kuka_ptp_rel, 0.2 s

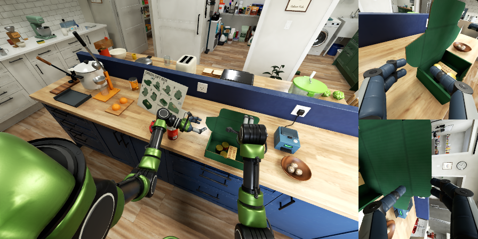R joints -20 22 109 -10 -102 14, 702 -53 1178, 95 3 -32, 32 1 95, 50, tips 0 -35 146, 12 33 147, -12 33 146. L joints 15 23 80 77 -103 26, 696 166 1083, 68 -63 -37, -67 -74 2, 48, tips 0 33 146, 12 -32 147, -12 -31 146. Torso joints 709. Base. Head 25 45. Camera 109 35 1718, 64 30 -71, 42 -91 0

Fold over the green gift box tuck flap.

R: PTP_REL {A1 0.13, A2 0.54, A3 -0.83, A4 0.08, A5 0.30, A6 -0.05}
R: GRIP(54.4)
R: SET_thumb({thumb_x 0.0, thumb_y -3.7, thumb_z 0.0})
R: SET_index({index_x 0.0, index_y 4.1, index_z 0.0})
R: SET_middle({middle_x 0.0, middle_y 4.7, middle_z 0.1})
L: PTP_REL {A1 -0.01, A2 0.02, A3 -0.05, A4 -0.01, A5 0.01, A6 -0.02}
L: GRIP(45.9)
L: SET_thumb({thumb_x 0.0, thumb_y -2.3, thumb_z 0.0})
L: SET_index({index_x 0.0, index_y 2.2, index_z 0.0})
L: SET_middle({middle_x 0.0, middle_y 1.7, middle_z 0.0})
